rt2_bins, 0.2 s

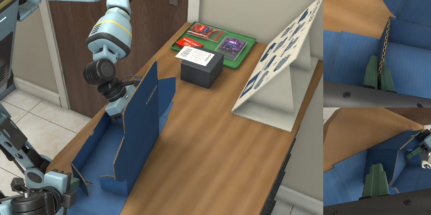R 484 -192 50, -6 83 -55, -4 55 83, 0. L 554 84 26, 59 0 -81, 0 -100 0, 3. Base. Camera 933 -725 923, -27 68 -68, 93 36 0

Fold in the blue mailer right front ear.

0 136 144 128 128 129 142 255 128 128 128 128 128 128 254 128 128 128
